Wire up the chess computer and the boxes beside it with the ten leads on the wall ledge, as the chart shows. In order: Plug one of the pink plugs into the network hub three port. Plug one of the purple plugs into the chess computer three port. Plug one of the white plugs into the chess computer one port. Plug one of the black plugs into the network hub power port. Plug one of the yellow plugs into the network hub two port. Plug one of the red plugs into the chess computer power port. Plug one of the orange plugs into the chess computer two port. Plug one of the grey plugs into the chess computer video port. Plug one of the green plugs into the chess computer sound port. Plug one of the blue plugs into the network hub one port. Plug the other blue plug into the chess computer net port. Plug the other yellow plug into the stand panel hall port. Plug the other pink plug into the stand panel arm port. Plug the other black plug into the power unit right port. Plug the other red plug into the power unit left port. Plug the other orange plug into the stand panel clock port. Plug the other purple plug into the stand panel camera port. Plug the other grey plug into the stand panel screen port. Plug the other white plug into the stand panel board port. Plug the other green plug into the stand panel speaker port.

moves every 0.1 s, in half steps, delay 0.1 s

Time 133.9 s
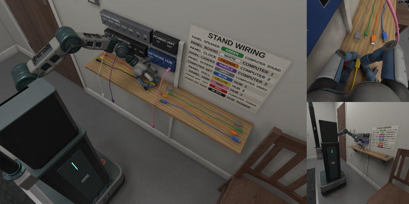C553 R504725460566571475428550451020t500487658i521500624m500526657r474500657e406645452

Rr499500501
Rm500503501r497500501
Rm500505501r496500501
Rm500506502r495500502
Rm500494501r506500501
Rr506500500
hold
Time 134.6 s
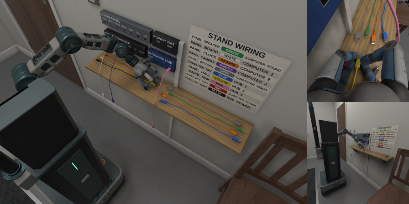C553 R504725460566571476428550451018t500487658i521500624m500523658r477500658e406645452

Rm500499500r501501500
Rm499500500r501501500
Rr501501500
Rr501501500
Rm499501500r501501500
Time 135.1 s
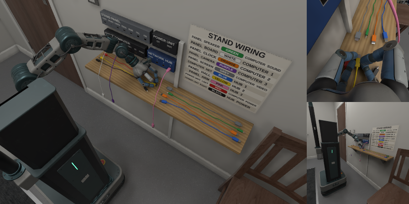C553 R504725460566571476429550451016t500487658i521500624m500522658r478500658e406645452

Rr501501500
Rr501501500
hold
hold
R499496498
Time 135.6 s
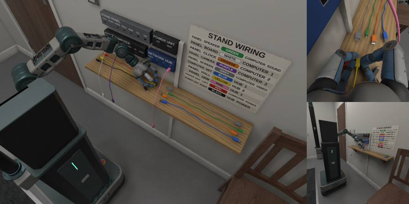C553 R505725460566571476429550451017t500487658i521500624m500522658r478500658e406645452

R499490496500502500500
R507486484500506500500m500499500r502500500
R515484472500508500500m500497500r503500500
R522490455500512500500m500496500r504500500
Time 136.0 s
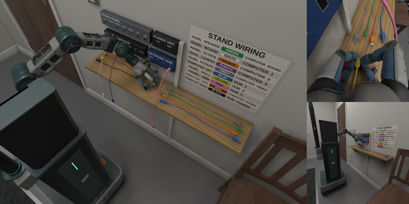C553 R505723458566571474427550453018t500487658i521500624m500523659r478500659e406644451

R525498448500514500500m500495500
R521508456500512500500r504500500
R514512470500508500500m500495499
R506512485
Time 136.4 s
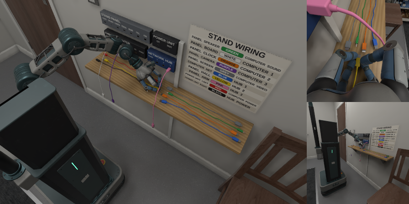C553 R510723448563571468423550460016t500487658i521500624m500522660r478500660e411645449

R503508495499502498500
hold
hold
R500502500
